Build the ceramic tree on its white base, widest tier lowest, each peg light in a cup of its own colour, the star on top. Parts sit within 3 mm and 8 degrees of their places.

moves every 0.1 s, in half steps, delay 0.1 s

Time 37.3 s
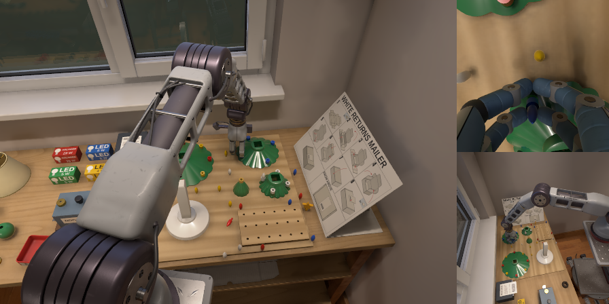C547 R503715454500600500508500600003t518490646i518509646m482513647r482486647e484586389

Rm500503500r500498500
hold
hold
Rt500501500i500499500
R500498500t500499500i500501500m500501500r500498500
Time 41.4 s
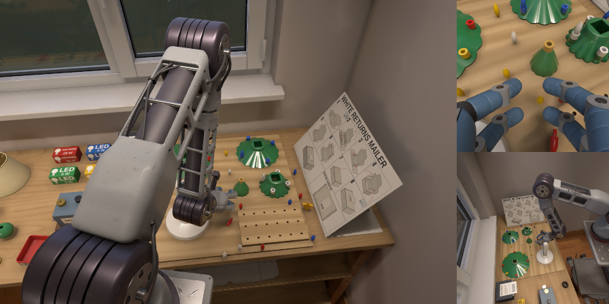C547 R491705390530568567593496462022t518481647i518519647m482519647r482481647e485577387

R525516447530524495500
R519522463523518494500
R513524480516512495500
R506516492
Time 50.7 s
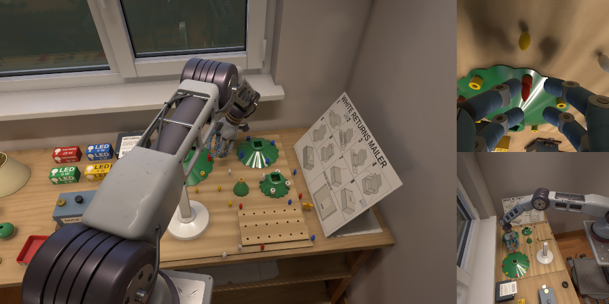C547 R481708447460590484548506412022t518481647i518519646m482519647r482481647e486589389

R485482436511474474500
R478492433512474477500
R468496430514472478500
R464500430514472478500
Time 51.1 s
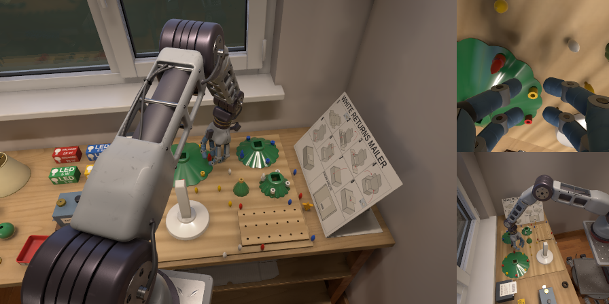C547 R478706433479597487564504424022t518481647i518519646m482519647r482481647e479569387

R458502429514472478500
R460504433515474480500
R464508439516474481500
R473514452513480484500
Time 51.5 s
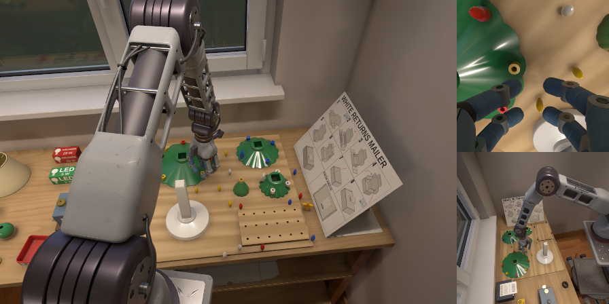C547 R470706420495600496578501438022t518481647i518519646m482519647r482481647e469557384

R482520470508486488500
R491516486505494496500
hold
R501502498500500500500
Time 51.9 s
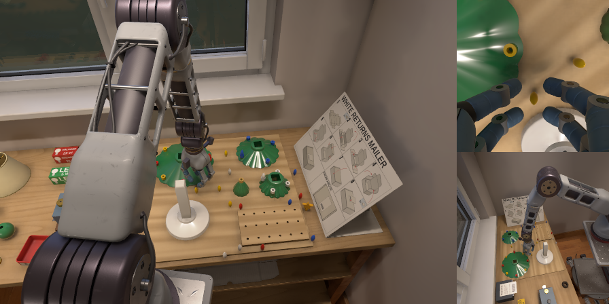C547 R468709416500600500582500443022t518481647i518519646m482519647r482481647e465557384

hold
hold
R499520497
R499540497t500502500i500499500m500498500r500502500
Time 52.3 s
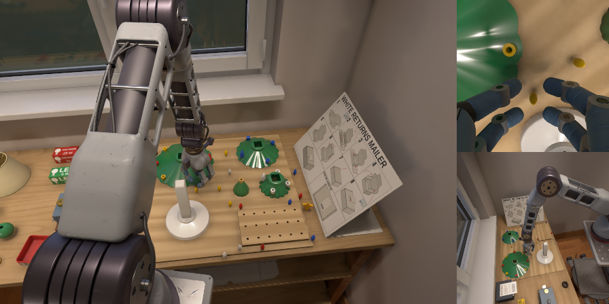C547 R468710415500600500582500443022t518481647i518519646m482519647r482481647e465558385

R499550497t500505500i500496500m500495500r500505500
R500544500m500495500
R500528500t500505500i500496500m500495500r500505500
Rt500505500i500496500m500495500r500505500
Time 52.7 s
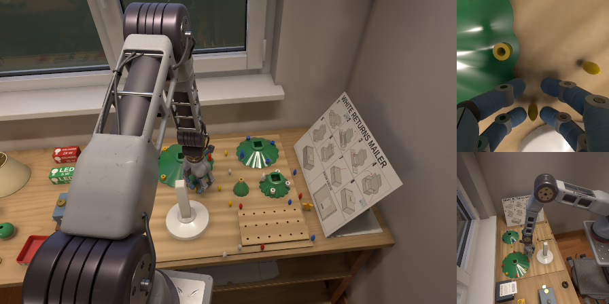C547 R468719415500600500582500443012t518487647i518515646m482513647r482486647e466566388

R500500500t500505500i500496500m500495500r500505500
R500498500t500505500i500496500m500499500r500501500
R500490500500496500500t500505500i500496500r500500499
R500482500500492500500t500505500i500496500r500500499
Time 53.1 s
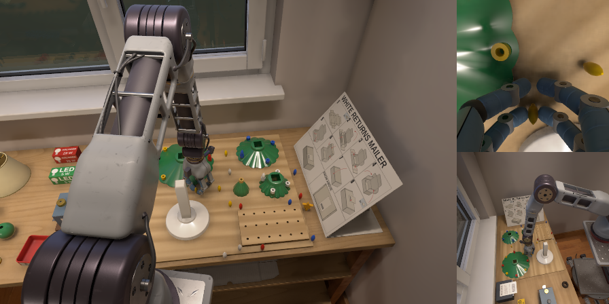C547 R468719415500600500583500444003t518493647i518511646m482513647r482487647e466565388

R497482501500480500500i500496500
R495488504500470500500i500496500
R492490507500464500500i500495500
R489488512500462500500t500503499i500497499m500495498r500504499
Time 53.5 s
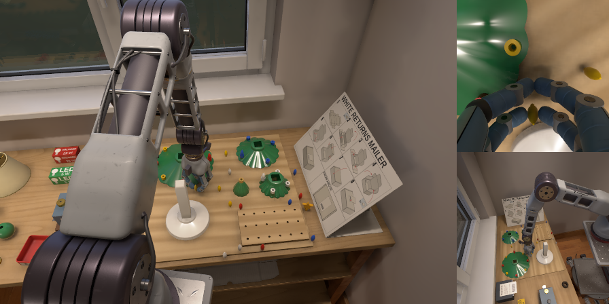C547 R467716416500600500592500460000t518495647i518508647m482513647r482486647e465563387

R484486514500460500500t500504498i500495497m500493497r500506498
R482486518500460500500
R481484519500460500500
R478484520500460500500
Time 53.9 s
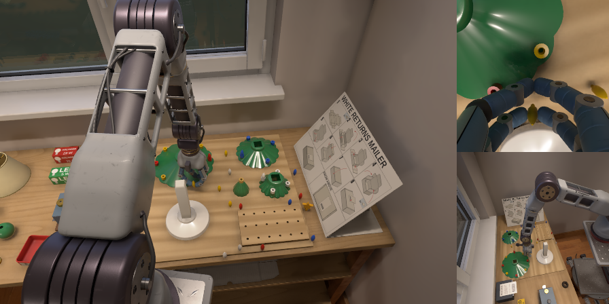C547 R463713419500600500599500488000t518496646i518508646m482512646r482487647e462561387

R477484522500460500500
R476484526500460500500
R474484525500460500500
R474484525500462500500
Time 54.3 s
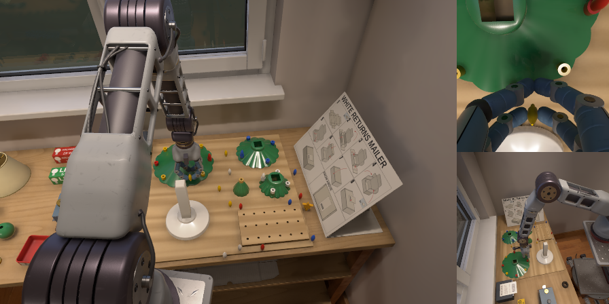C547 R458709424500600500598500518000t518496646i518508646m482512646r482487647e458560386

R473484527500462500500
R472484528499460502500i500496498
R472486528499460502500
R474486529500460500500
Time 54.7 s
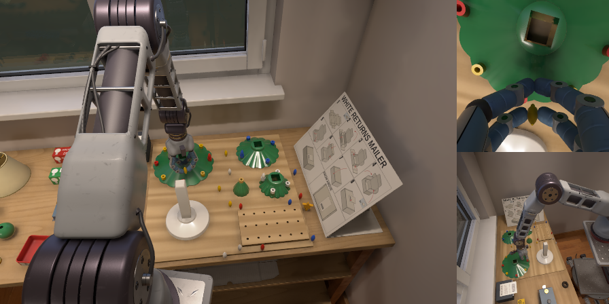C547 R453706430500600499589500545000t518496646i518508646m482512646r482487647e454559386

R473488531500460500500
R474488529500462500500
R474490529502462501500
R473490527502460501500
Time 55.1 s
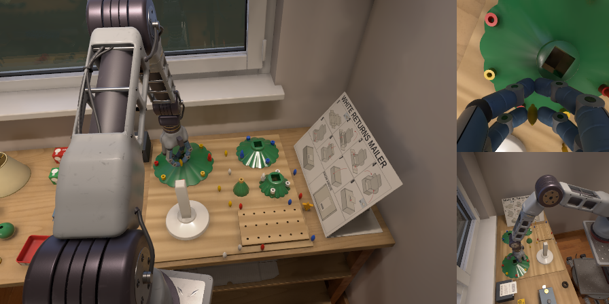C547 R447703436500600500573500568000t518496646i518508646m482512646r482487647e450560386

R475492527500460500500t500502498
R476494528500462500500
R476496528500462500500t500502499i500496499
R475496527500460500500
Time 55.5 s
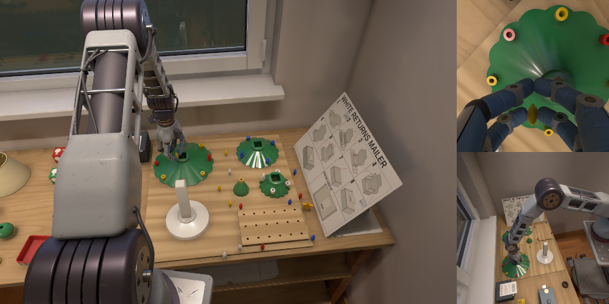C547 R442702442500600500551500586000t518495646i518508646m482512646r482487647e447562387

R476498528500460500500i500497499
R477500527500460500500
R478504525500460500500
R478504525500460500500
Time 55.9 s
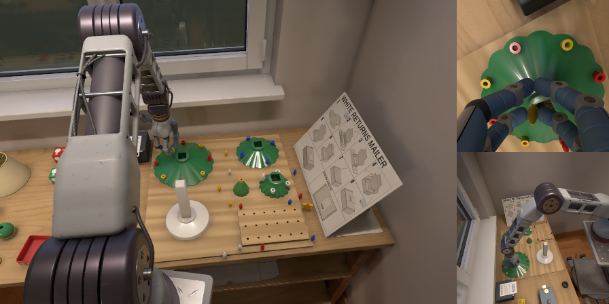C547 R436702448500600500520500598000t518495646i518508646m482512646r482487647e444566388

R481506524500462500500
R481508524500462500500
R481508524500460500500
R482512522500460500500
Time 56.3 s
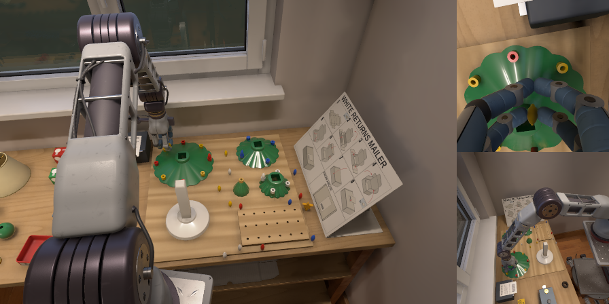C547 R433704453500600499495501600000t518495646i518508646m482512646r482487647e442571390

R482512522502460501500
R483514520502460501500
R483516520500462500500
R485516521500462500500
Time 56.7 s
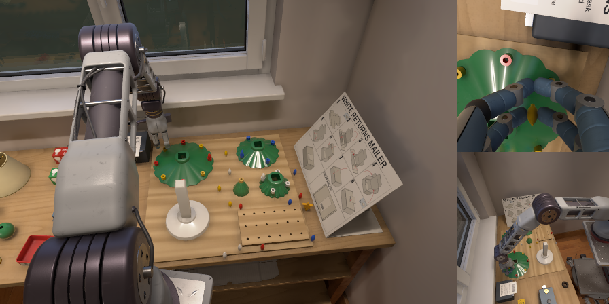C547 R429707457500600500467500594000t518495646i518508646m482512646r482487647e440577391

R485516520500462500500
R486516518500464500500
R487518512500474500500
R492518507500484500500
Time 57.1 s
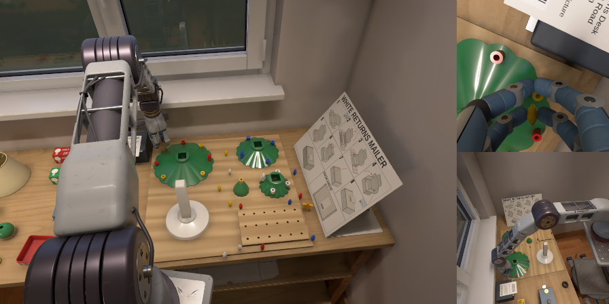C547 R426710461500600500445501584000t518495646i518508646m482512646r482487647e438583392

R496512503500492500500
hold
hold
hold
R498504499
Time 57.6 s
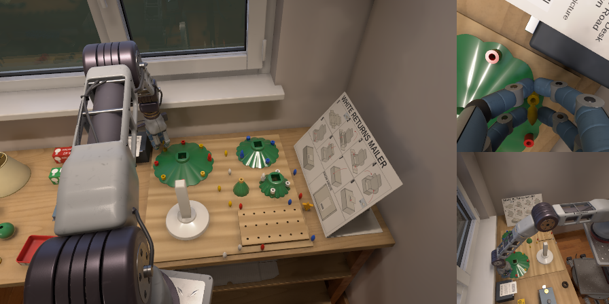C547 R426712461500600500442501582000t518495646i518508646m482512646r482487647e438585392

R496508500
R496514500
R498518499r500505498
R500520500t500499500i500499499m500497499r500503499
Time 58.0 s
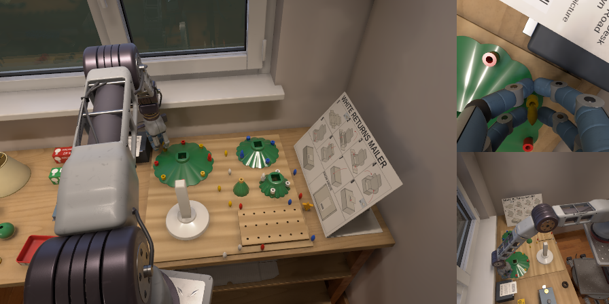C547 R425714461500600499442501582000t518495646i518508646m482512646r482487647e437587392

R500516500t500493500i500504500m500501500r500500499
Rt500489500i500508500m500504500r500498500
Rr500498500
Rm500503500
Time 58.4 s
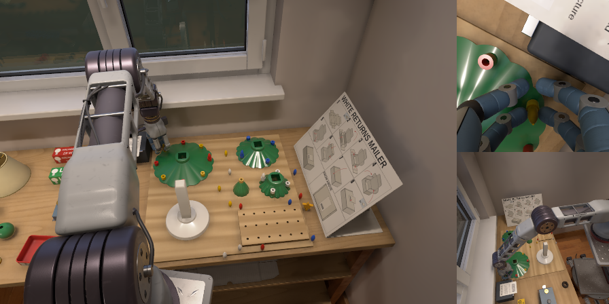C547 R425716461500600500442501582013t518486646i518514646m482514646r482485646e437589393

Rt500499500i500501500m500501500
R500498500t500498500i500502500m500502500r500497500
R500488500503498499500t500497500i500503500m500503500r500496500
R500476500505498496500t500498500i500502500m500502500r500498500
R505470496508496488500t500496500i500505500m500505500r500496500
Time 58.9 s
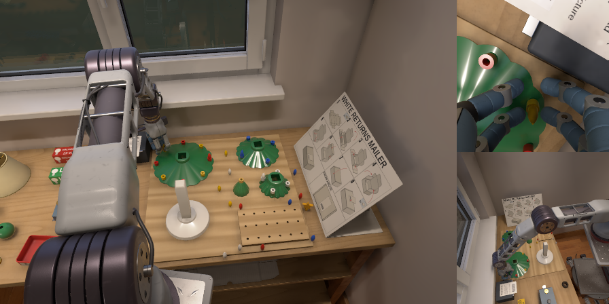C547 R425714461502600501442500581020t518482646i518518646m482518647r482482647e437586392

R512474490515492480500t500498500i500502500m500503500r500498500
R524474483520490474500t500495500i500505500m500505500r500495500
R532472481522490471500t500498500i500502500m500502500r500498500
R538472479524490472500t500495500i500505500m500505500r500495500
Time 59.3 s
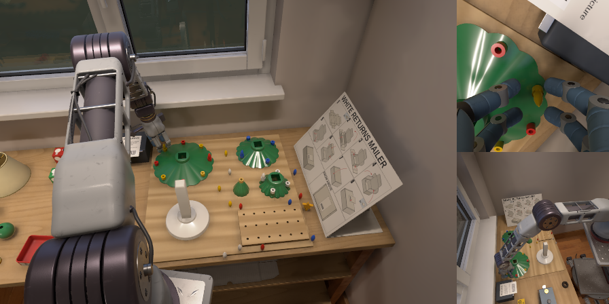C547 R429709459515598512437500578027t518478646i518521646m482522647r482479647e433575389

R540476480524488472500t500499500i500502500m500502500r500498500
R543478482524488472500t500496500i500504500m500504500r500495500
R544478484523490473500t500494500i500507500m500506500r500493500
R547478483524490474500t500496500i500504500m500504500r500496500
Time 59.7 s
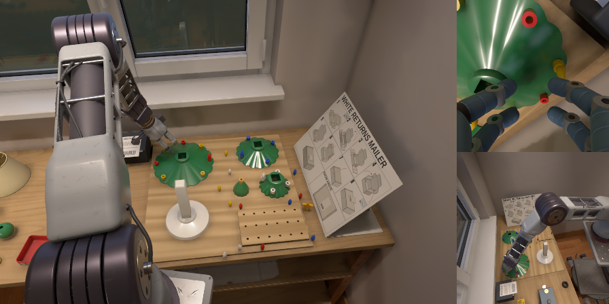C547 R439703455533589532430500572037t518473646i518526646m482526647r482473647e431567386

R547480483526488475500t500495500i500505500m500505500r500495500
R545484483528488476500t500498500i500502500m500502500r500498500
R540490483529490474500t500495500i500505500m500505500r500495500
R531498484527490478500t500493500i500507500m500508500r500493500
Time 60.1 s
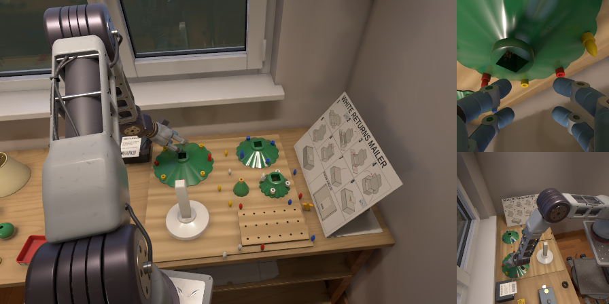C547 R448700451542577548425500567045t518469646i518530646m482530647r482469647e431565386

R518508491519492485500t500491500i500509500m500510500r500491500
R508512497511496492500i500507500
R503508499505498496500m500504500
R500502500
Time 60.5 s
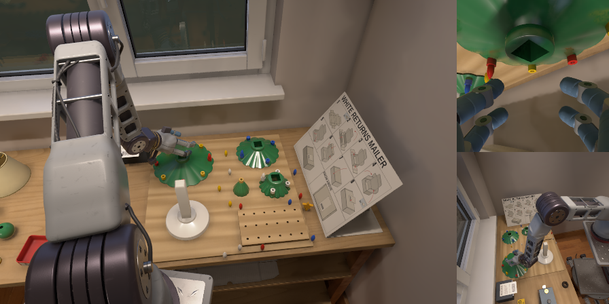C547 R452701450547566558422499563063t518460646i518539646m482540647r482461647e430569387

hold
hold
R499518497
R497538496501500498500
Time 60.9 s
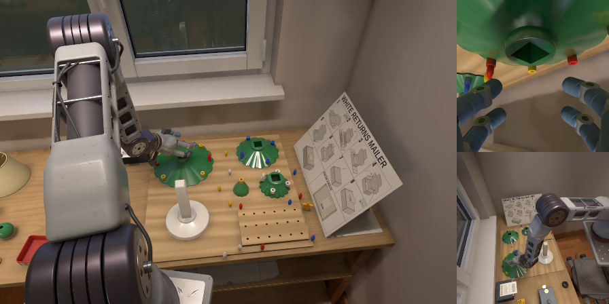C547 R452702450547566559422500563064t518460646i518540646m482540647r482460647e429570387

R497550496
R499544497
R500526500
R500510500
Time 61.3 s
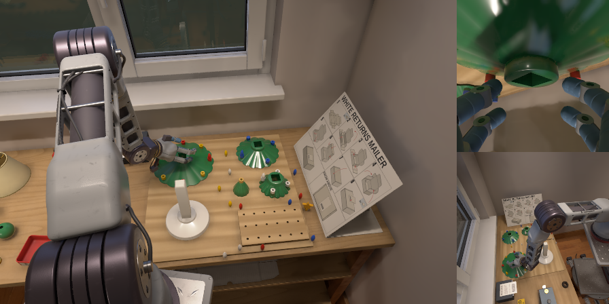C547 R451710449548565559422500563064t518460646i518540646m482540647r482460647e428578389

hold
Rt500502500i500498500m500498500r500502500
Rt500505500i500495500m500495500r500505500
hold
Rt500505500i500495500m500495500r500505500
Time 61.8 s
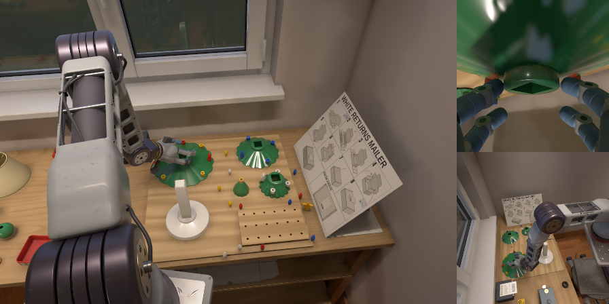C547 R451711449548565559422500563057t518464646i518536646m482537647r482464647e428578389

Rt500505500i500495500m500495500r500505500
Rt500505500i500495500m500495500r500505500
Rt500499500i500500501m500495500r500505500
Rm500495500r500505500
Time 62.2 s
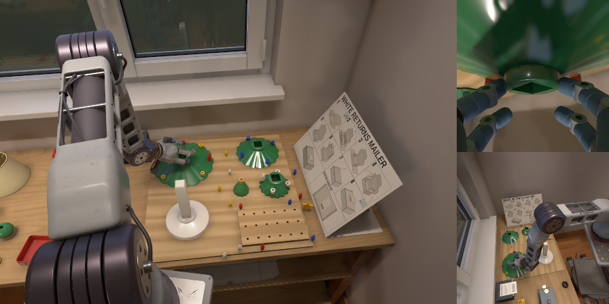C547 R451711449548565559422500563052t518466647i518534647m482531647r482469647e428578389

Rm500495500r500505500
Rm500494500r500505500
Ri500500499m500494500r500505500
Rm500494500r500505500
